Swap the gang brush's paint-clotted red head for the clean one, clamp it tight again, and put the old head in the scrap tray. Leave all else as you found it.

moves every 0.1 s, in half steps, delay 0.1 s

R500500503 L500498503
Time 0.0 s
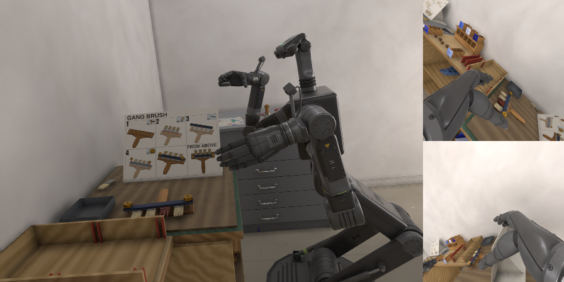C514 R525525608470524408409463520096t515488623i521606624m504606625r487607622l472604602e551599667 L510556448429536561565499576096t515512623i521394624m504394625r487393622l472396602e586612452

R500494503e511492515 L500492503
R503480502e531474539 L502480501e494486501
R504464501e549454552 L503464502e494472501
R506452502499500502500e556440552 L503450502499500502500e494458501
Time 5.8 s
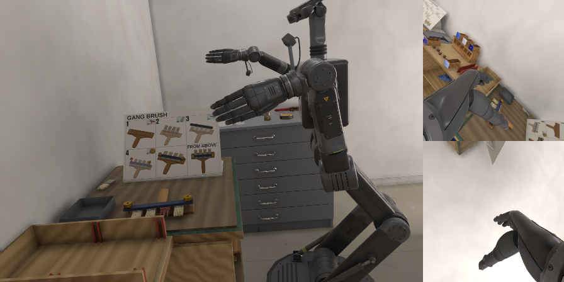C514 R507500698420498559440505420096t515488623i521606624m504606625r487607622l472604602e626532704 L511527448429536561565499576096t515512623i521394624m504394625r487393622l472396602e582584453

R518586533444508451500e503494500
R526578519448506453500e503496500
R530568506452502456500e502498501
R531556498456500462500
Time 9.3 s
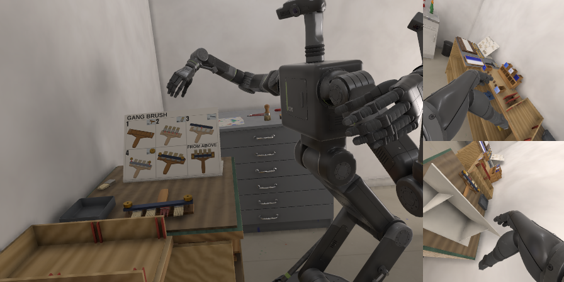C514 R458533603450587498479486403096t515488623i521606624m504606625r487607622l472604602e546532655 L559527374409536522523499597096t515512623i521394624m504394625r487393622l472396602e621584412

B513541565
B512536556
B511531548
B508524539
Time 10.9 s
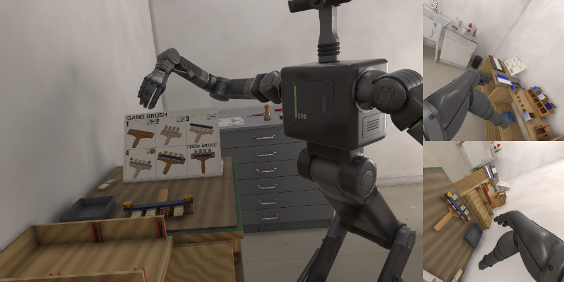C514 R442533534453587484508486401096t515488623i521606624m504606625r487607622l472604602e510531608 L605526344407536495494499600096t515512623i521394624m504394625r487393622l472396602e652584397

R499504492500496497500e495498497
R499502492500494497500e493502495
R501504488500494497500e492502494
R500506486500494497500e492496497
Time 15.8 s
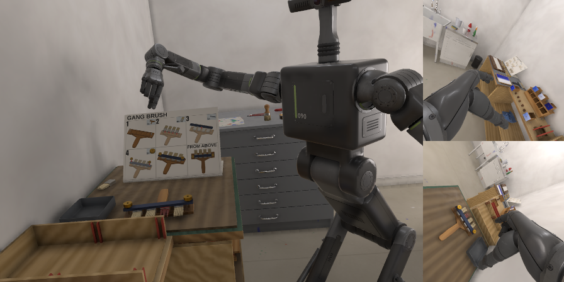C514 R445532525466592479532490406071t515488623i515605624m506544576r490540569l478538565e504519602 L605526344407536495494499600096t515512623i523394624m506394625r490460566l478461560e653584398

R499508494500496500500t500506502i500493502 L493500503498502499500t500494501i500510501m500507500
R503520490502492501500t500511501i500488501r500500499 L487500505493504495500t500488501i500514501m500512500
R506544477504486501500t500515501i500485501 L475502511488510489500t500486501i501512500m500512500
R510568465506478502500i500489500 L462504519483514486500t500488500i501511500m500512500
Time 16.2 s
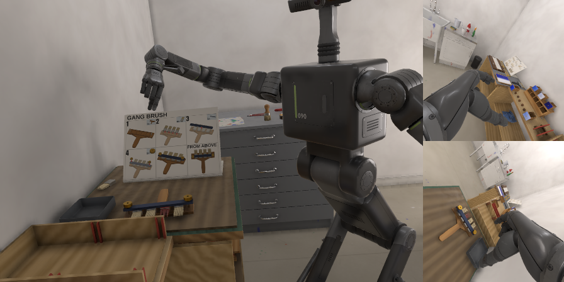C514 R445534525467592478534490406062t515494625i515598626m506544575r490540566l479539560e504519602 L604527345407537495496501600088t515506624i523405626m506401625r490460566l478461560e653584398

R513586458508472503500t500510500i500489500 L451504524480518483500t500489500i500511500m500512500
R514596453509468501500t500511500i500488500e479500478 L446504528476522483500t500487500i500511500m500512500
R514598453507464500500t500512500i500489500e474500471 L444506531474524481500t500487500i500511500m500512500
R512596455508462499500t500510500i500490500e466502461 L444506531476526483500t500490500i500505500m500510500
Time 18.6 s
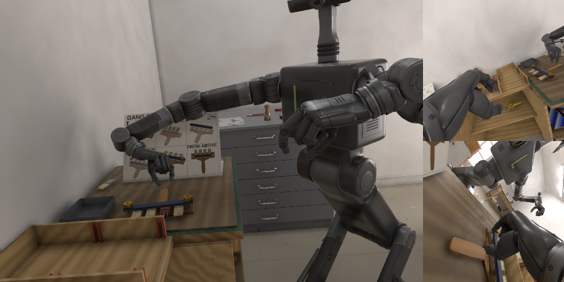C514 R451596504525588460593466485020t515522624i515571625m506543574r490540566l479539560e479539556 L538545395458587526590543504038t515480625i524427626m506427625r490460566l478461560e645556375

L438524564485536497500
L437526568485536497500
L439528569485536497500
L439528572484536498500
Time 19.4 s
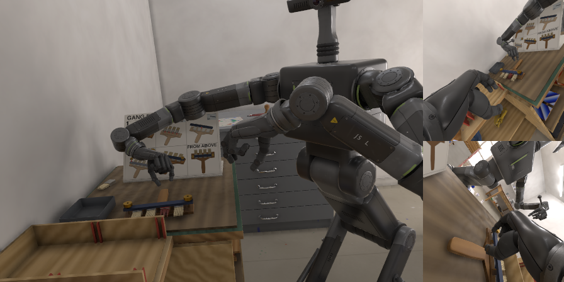C514 R451596504525588460593466485020t515522624i515571625m506543574r490540566l479539560e479539556 L513557422476594523580533449038t515480625i524427626m506427625r490460566l478461560e601564374

L439538582484536498500
L438538584482536497500
L438540584483536496500
L441540583485534497500
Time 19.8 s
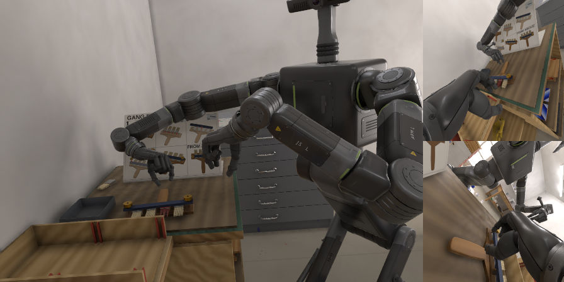C514 R450596504525588460593466485020t515522624i515571625m506543574r490540566l479539560e479539556 L500566439484597517564524427038t515480625i524427626m506427625r490460566l478461560e580565383

L441540583485536497500
L439538582486536495500
L439538582487536494500
L439540582487536494500
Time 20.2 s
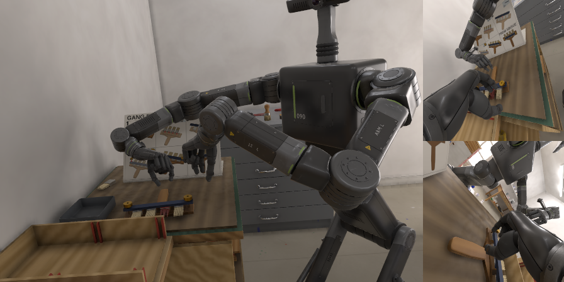C514 R450596504525588460593466485020t515522624i515571625m506543574r490540566l479539560e479539556 L487575456491599510544513411038t515480625i524427626m506427625r490460566l478461560e561562396

L441540583489536495500
L442540582490536493500e424440603
L455546564492528494500e443438584
L472550536494516498500e466458555
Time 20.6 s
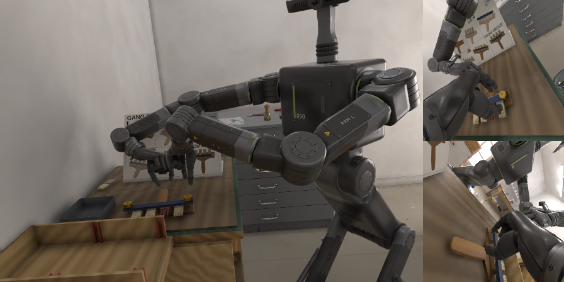C514 R450596504525588460593466485020t515522624i515571625m506543574r490540566l479539560e479539556 L474584474499600503519503402038t515480625i524427626m506427625r490460566l478461560e545554417

L488546514497506500500e485484528
L497530500e496496509
L501514498e497498505
hold
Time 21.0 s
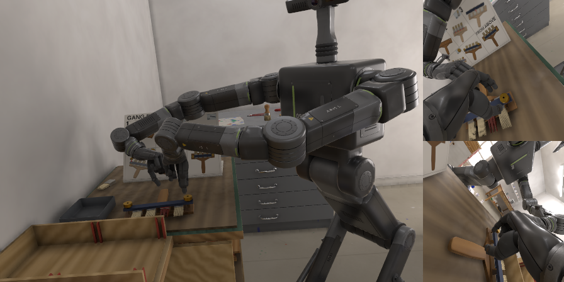C514 R450596504525588460593466484020t515522624i515571625m506543574r490540566l479539560e479539556 L470593479500600500511500401038t515480625i524427626m506427625r490460566l478461560e541548424

hold
L504496501
hold
hold
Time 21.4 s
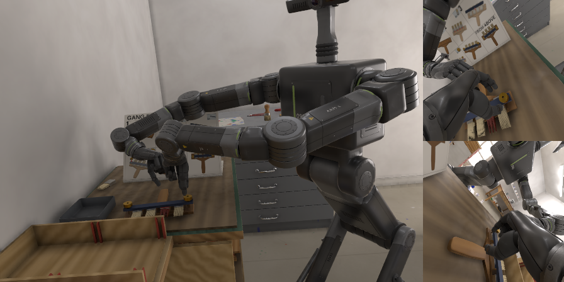C514 R450596504525588460593466485020t515522624i515571625m506543574r490540566l479539560e479539556 L470594479500600500512500401038t515480625i524427626m506427625r490460566l478461560e541548424

hold
hold
R504496501
R509494501 L506496499
hold
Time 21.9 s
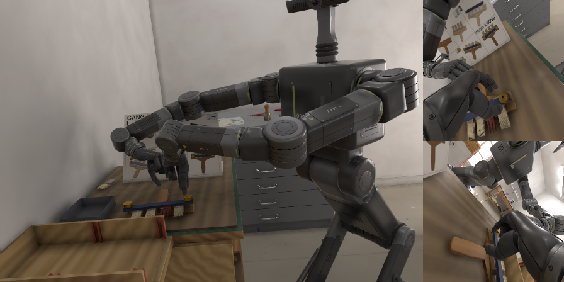C514 R451596504525588460593466485020t515522624i515571625m506543574r490540566l479539560e479539556 L470594479500600500512500401038t515480625i524427626m506427625r490460566l478461560e541549424

hold
hold
R506506499 L510506500
R508516499500500503500 L516514502e504506491
R513530499 L514526500e500502493
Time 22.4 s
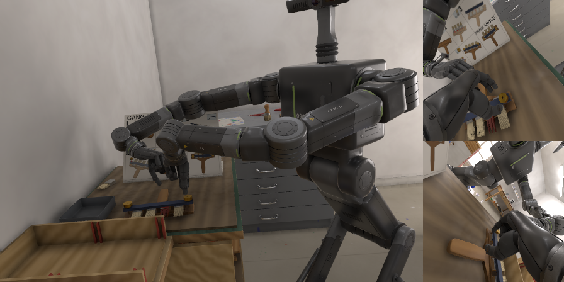C514 R451596504525588460593466484020t515522624i515571625m506543574r490540566l479539560e480539557 L471594479500600500512500401038t515480625i524427626m506427625r490460566l478461560e541549423

R513536499 L507532500500500500500e499498502
R510536500e503528492 L504526501e497498505
R504528501e503528492 L504514501e497496505
R504520501e503524495 L503504500500500500500
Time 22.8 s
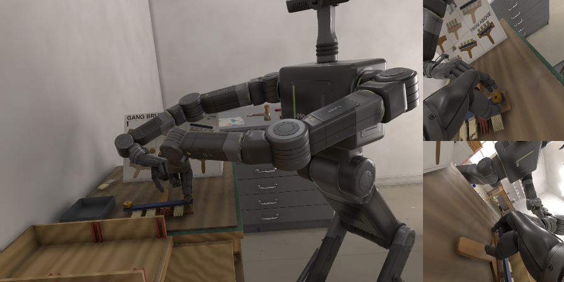C514 R453603504524588460593467484020t515522624i515571625m506543574r490540566l479539560e480542557 L472600479500600500512500401038t515480625i524427626m506427625r490460566l478461560e542549422

R503510500e502516494
hold
hold
hold
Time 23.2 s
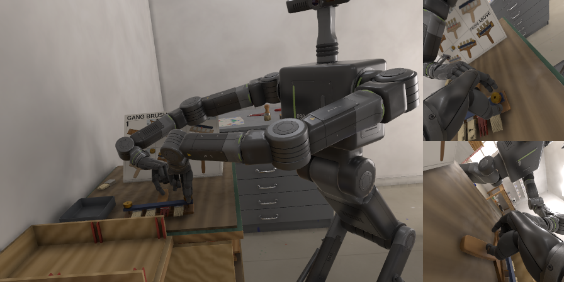C514 R453605504524588459593468484017t513525624i515571625m506543574r490540566l479539560e481545557 L473601479500600500512500401038t515480625i524427626m506427625r490460566l478461560e541549422

Rt502496501
Rt502495501
Rt503494501 Lt500495500i500506500m501505500
Rt503494502
Rt503493502 Lt500495500i500506500m500505500
Rt503493502 Lt500495500i500506500m500505500
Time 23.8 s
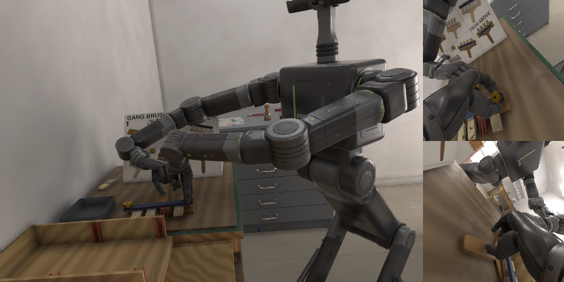C514 R453605504523588460593468484017t514525624i515571625m506543574r490540566l479539560e480545557 L473601479500600500512500401030t515476625i524432626m507430625r490460566l478461560e541549422

Lt500496500i500506500m500505500
Rt504492501 Lt500495500i500506500m500505500
L503498500t500501500i500506500m500505500
Rt504491501 Lt500496499i499503499m500502499
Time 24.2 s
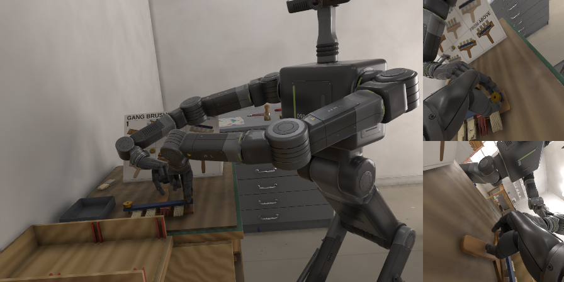C514 R453605504523588460593468484017t514525624i515571625m506543574r490540566l479539560e480545557 L473601479500600500512500401021t515473625i524438626m507436626r490460566l478461560e541549422

Lt501489497i499505498m500504498r500500498l501499498
Rt504490501 Lt501482495i499507497m499506497r500500497
Lt501481495i499508497m499507497r500500497l501500497
Lt501482495i498509497m499508497r500500497l501500497
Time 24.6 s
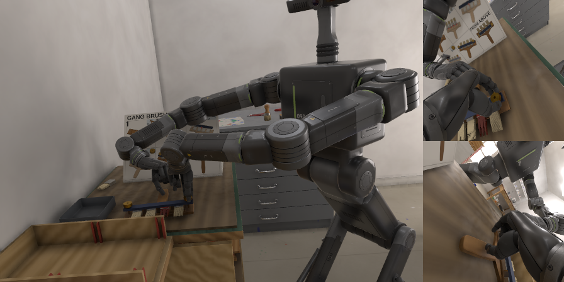C514 R453605504524588459593468485018t515524624i515571625m506543574r490540566l479539560e480545557 L473601479500600500512500401018t516471624i524440626m506437625r490460564l479460558e541549422

Rt504490501 Lr500500497
Lm500509497r500500497l500500498
Rt504489501 Lr500500497l500500498
Rt504489502
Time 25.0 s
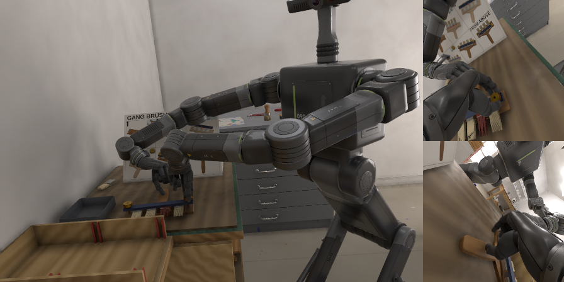C514 R453605504524588459593468485019t515524624i515571625m506543574r490540566l479539560e480545557 L473601479500600500512500401017t515471624i524439625m506437625r490460560l479460555e541549422

Lr500499497l500499498
L500498500
Rt504488501
Lr500499499l500499498
hold
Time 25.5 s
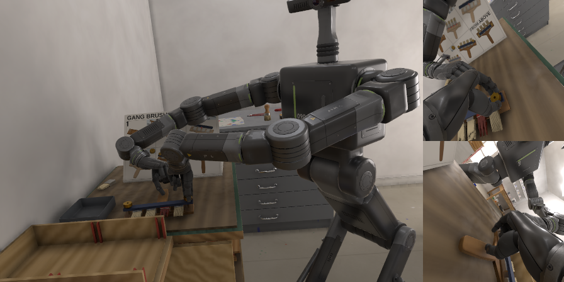C514 R453605504524588459593468485019t515523624i515571625m506543574r490540566l479539560e480545557 L473601479500600500512500401017t516471624i524440625m506437625r490459557l478459552e541549422

hold
L500498497500498500500t501480493i498511496m500510495r499499499
Rt505488501 L500498497500490500500t501476492i498512496m500511495e501492491
L498498496500462500500r500499499e512490462
Rt505487502 L500498497499432502500
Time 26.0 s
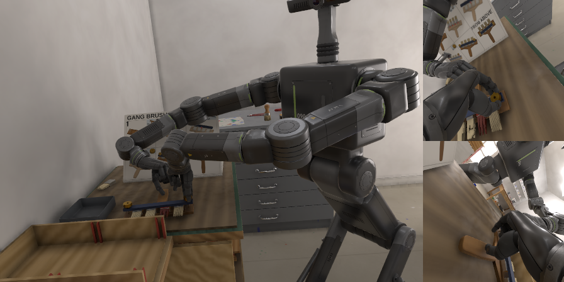C514 R453605504524588459593468485019t515523624i515571625m506543574r490540566l479539560e480545557 L472601479500600500517500401017t515471624i524440625m507437625r490458556l478459551e541549421

L502498497500418500500t503476491m499512495r500499500
L502498497502418501500e520494455
L501498498500418500500e517516476
L501498498500414500500e515538493
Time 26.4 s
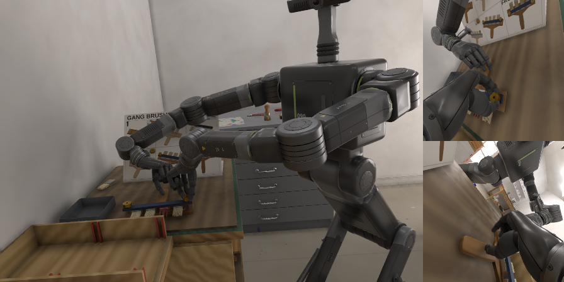C514 R453605504524588459593468485020t515523625i515571625m506543574r490540566l479539560e480545557 L472601479500600500566500425016t512469624i524440625m507436626r490457556l478459551e545546410

L500498497500422500500t506478493m499515494
Rt505487501 L501498496500452503500
L501498496499482502500t507477492
hold
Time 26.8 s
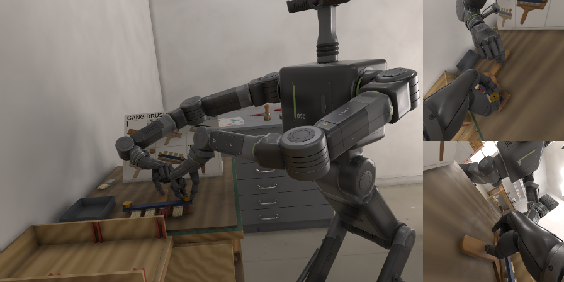C514 R453605504524588459594468485019t515523625i515571625m506543574r490540566l479539560e480545557 L472601480499600501591501459016t513470624i524440626m507436626r490457556l478459551e547552410

L502498497498498499500
hold
Rt505486500
Lt505478492m499514494
L503498495498474499500t505480493i498511496m499513494
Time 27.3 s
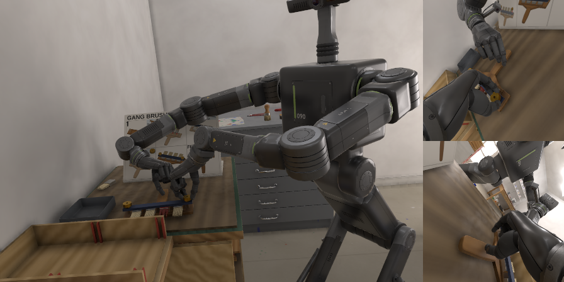C514 R453605504524588459593468485019t515523625i515571625m506543574r490540566l479539560e480545557 L472601479500600500592501460016t514470624i524440626m507436626r490457556l478459551e547552410

L503498495500436497500
L504500498500412497500t504482494i498511496m499512495
L504500498498404499500t503483495
L505498496497404500500t503484495m499511495
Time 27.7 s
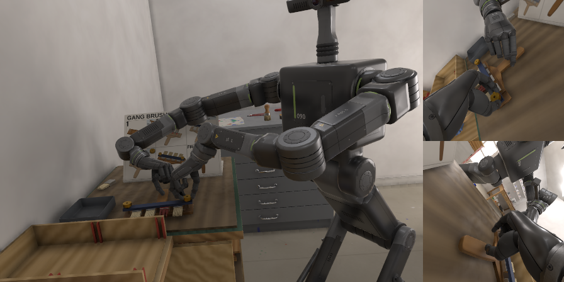C514 R453605504524588459593468485020t515523624i515571625m506543574r490540566l479539560e480545557 L472601479500600501600500495017t516469624i524439626m506436625r490457556l478459551e546553415

L505498496498404499500e475506580
L507500497498404499500e471484585
Rt505486502 L507500497498404499500t501484495m500510496e472474591
L507498497498430499500
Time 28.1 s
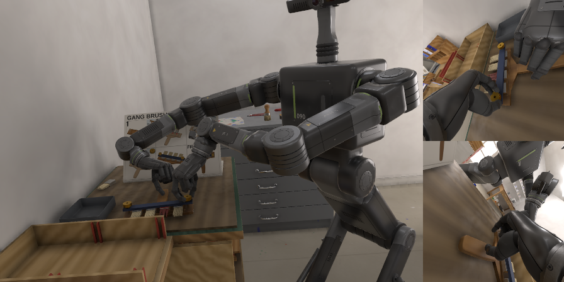C514 R453605504524588459593468485020t515522624i515571625m506543574r490540566l479539560e480545557 L472601479500600501581500558017t517470624i525439626m506437625r490457556l478459551e541554429

L507498497498466499500i498511496
Rt505487501
L507498497500498497500
hold
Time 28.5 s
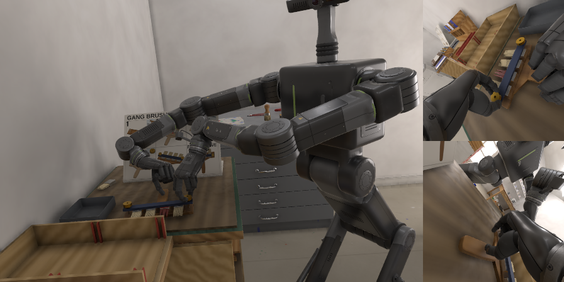C514 R453605504524588459593468485020t515523624i515571625m506543574r490540566l479539560e480545557 L472601479499600500560500580017t517470624i525439626m507437625r490457556l478459551e539552438

Rt505487501
Lt500489497i498507498m499506498
L506498499498502499500t500498500i499502500m500502500
L506498499498518499500t500501500i500499500m500499500e499492484
L506498499500558497500t500501500i500499500m500499500
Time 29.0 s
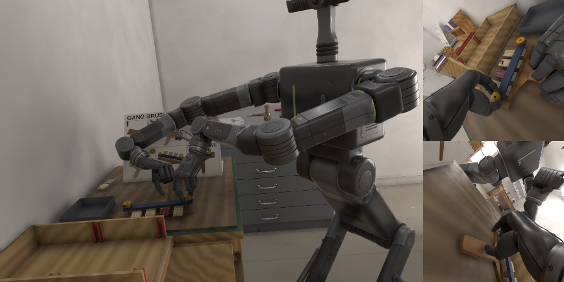C514 R453605504524588459593468485020t515523624i515571625m506543574r490540566l479539560e480545557 L472601479499600500560500580018t517471624i525438626m506436626r490457556l478459551e539552438

L504500498500594497500t500502499i500499499m500498499
L504500498501612498500t500502499i500499499m500498499e526490398
L503498500500616500500t499506500i500492499m500494500r500501502l500501501
L503498500500614500500t499504500i499492499r500500504l501502505
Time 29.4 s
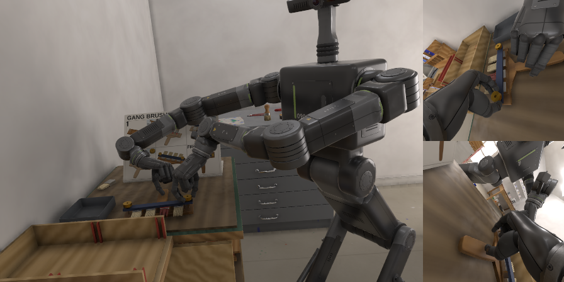C514 R453605504524588459594468485020t515522624i515571625m506543574r490540566l479539560e480545557 L472601479500600500593500537023t517473624i525435626m507434625r490457556l478459551e541550423

L503498500502610501500t498503501r500501504l500501504e522480437
L502498501503594500500i499499500m500499500l500501503e510456458
Rt505489501 L500496500503582500500t499500500i499501501r500503504l500501504e499442477
L498496499502576501500r500502504e496452492
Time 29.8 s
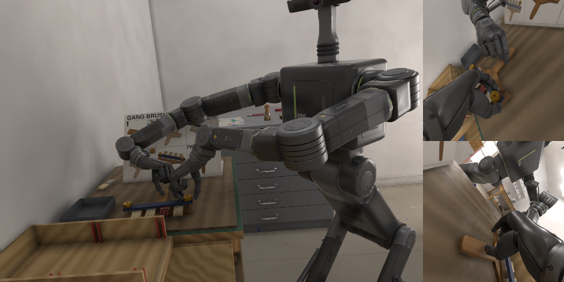C514 R453605504524588459594468485020t515522624i515571625m506543574r490540566l479539560e480545557 L473601479501600500593499463034t515478625i524428625m507429625r490458560l478460555e546545410

L498496496502572501500r500501505l501500504
Rt505489502 L500496497500572500500r500500502l501500502
L503498500500574500500r500500502
L502498501500580500500
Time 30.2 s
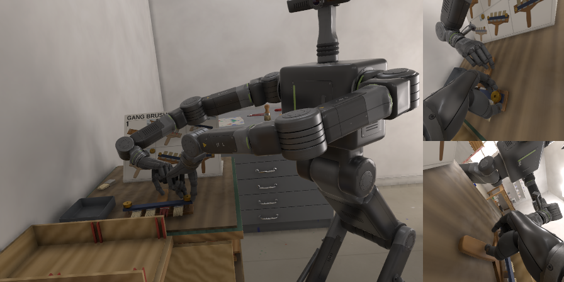C514 R453605504524588459594468485020t515522624i515571625m506543574r490540566l479539560e480545557 L472601479501600500562499422033t515477624i524429626m507429625r490460565l479461559e545541410

L500500500500586500500
L502500501502578501500
L502498501502546501500
Rt505488501
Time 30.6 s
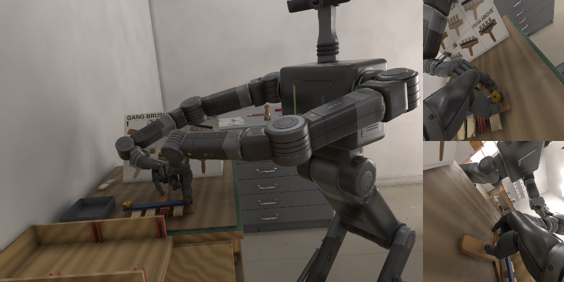C514 R453605504524588459594468485019t515523625i515571625m506543574r490540566l479539560e480545557 L472601479501600500510500400033t515477624i524429626m507429625r490460566l479461560e541547423

L502498497
hold
Lt500499500i500503500m500502500
Lt500495500i500506500m500505500
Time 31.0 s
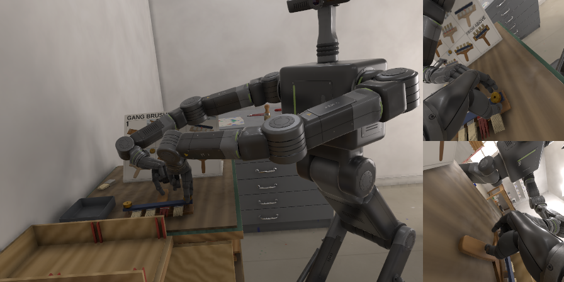C514 R453605504523588459594468485020t515523625i515571625m506543574r490540566l479539560e480545557 L472601479500600500503500400033t515477624i524429626m507429625r490460566l479461560e540547425

Li500506500
Lt500496500i500507500m500505500
Rt504488500 Lt500496500i500507500m500505500
Lt500501500i500507500m500505500
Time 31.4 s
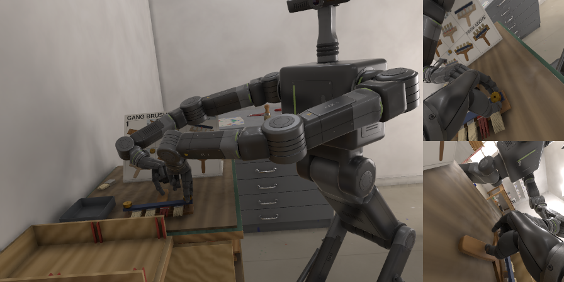C514 R453605504524588459594468485019t515523625i515571625m506543574r490540566l479539560e480545557 L472601479500600500503500400023t515473624i524436626m507434625r490460566l479461560e540547425

Lt500499500i500503499m500501500
Lt500491498i499505498m500503498r500500499l500499499
Lt501484496i499507497m499505497r500500497l501500497
Lt501481495i498509497m499507497l501500497
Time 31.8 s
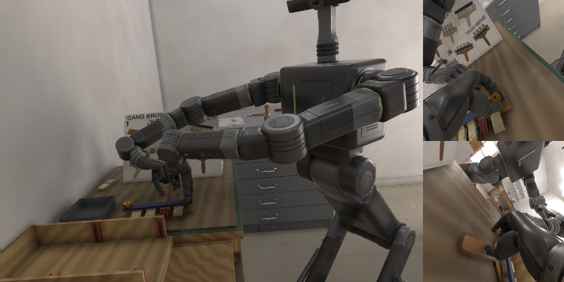C514 R453605504524588459593468485020t515522624i515571625m506543574r490540566l479539560e480545557 L472601479500600500503500400020t515473625i524439626m507437625r490460566l479461559e540547425

L503498500500498500500t501483495r500500497l501500497
L501498498500472500500t501483495i498511497m500508497r500500497l501500497e510490465
Rt504490502 L501498498500438500500r500500497
L501498498500420500500r500500497l500500498e523470426
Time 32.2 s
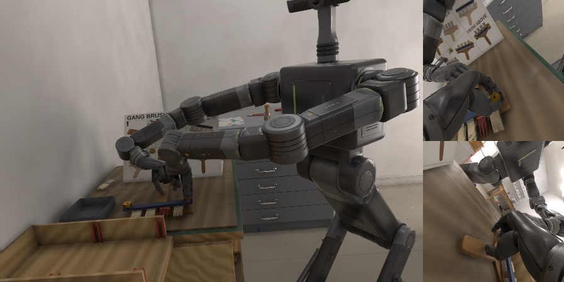C514 R453605504524588459593468485020t515522623i515571625m506543574r490540566l479539560e480545557 L472601479500600500510500401018t515471624i524439626m506437625r490460562l479461556e541546422

L501498498500420500500
L501498498500426500500i498509497r500499497l500499498
L501498498500428500500e504452481
Rt504490501 L502498497500428500500e506480487
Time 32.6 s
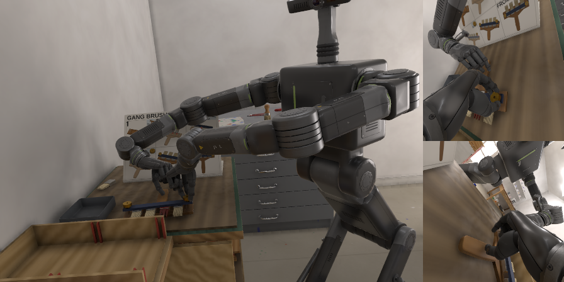C514 R453605504524588459594468485020t515522624i515571625m506543574r490540566l479539560e480545557 L472601479501600500561499420017t513471624i524440626m506436625r491460559l479461553e544539410

L504498498499428502500t505483495r499499499l500499499e506518495
L502498497499426502500e504546505
L502498497500414500500e498566523
L502498497500398500500i498511496m499510496r500499499l500499499
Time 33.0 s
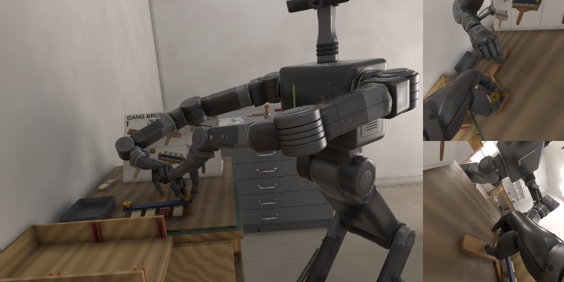C514 R453605504524588459593468485019t515523624i515571625m506543574r490540566l479539560e480545557 L472601479500600500592500460017t514470624i524439626m506436625r490459557l479459552e545540409

L502498497497386500500
L502498497497380500500
L504498498498380499500t503485495r500498499
L504498498498384499500e473502614
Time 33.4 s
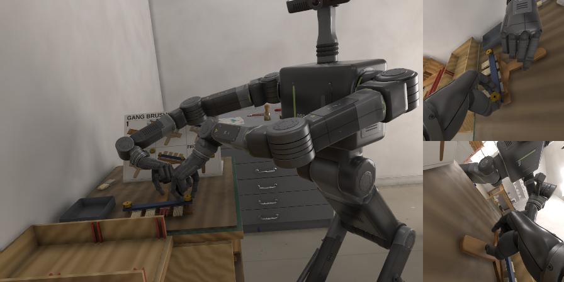C514 R453605504524588459593468485019t515523624i515571625m506543574r490540566l479539560e480545557 L472601479500600501594500534017t516470624i524439626m506436625r490458556l478458551e541548421

L507498497498416499500
L508498499497458498500
L507498497
L507498497498498499500
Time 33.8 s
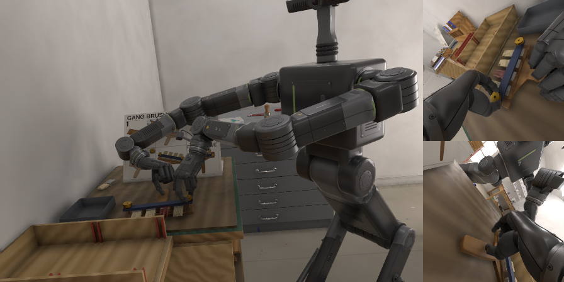C514 R453605504524588459593468485019t515523624i515571625m506543574r490540566l479539560e480545557 L472601479499600501560500580017t517471624i524439626m506437625r490457556l478458551e538549437

Lt500483495m500508497
hold
L506498499t500489497i498507497m500505498
L506498499500502497500t500497500i500502500m500501500
Rt504489502 L506498499500518497500t500501500i500499500m500499500
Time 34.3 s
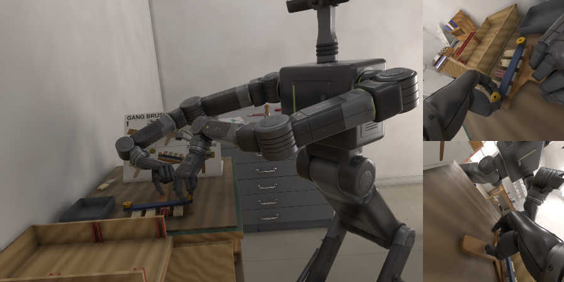C514 R453605504524588459593468485019t515523624i515571625m506543574r490540566l479539560e480545557 L472601479499600500559500580018t517471624i524438626m506437625r490457556l478458551e538549438

L504498498500558497500t500501500i500499500m500499500e508492444
L504498498501594498500t500502499i500499499m500498499
Rt504489501 L504498498500612500500t500502500i500499500m500498500e523484399
L503498500500616500500t499506500i499493499m500494500r500501502l500501501
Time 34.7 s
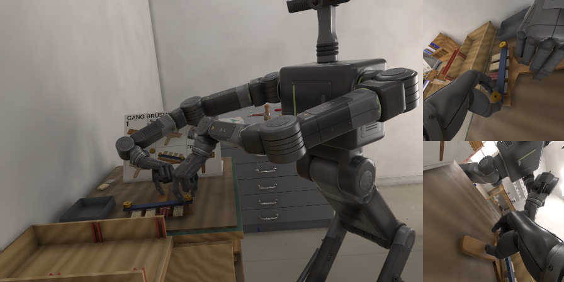C514 R453605504524588459594468485019t515523625i515571625m506543574r490540566l479539560e480545557 L472601479500600500589500546023t517473624i525435626m506435625r490457556l478458551e539548427

Rt504489501 L503498502500616500500t499504500i499492499r500504504l501503503
L502498501500610500500t499502500i499494499r500501505l501502505e526482440
L501498498500596500500t499500500i500499500r500501503e515474462
L500498497502584501500t499500500r500499504l500500502e505468479
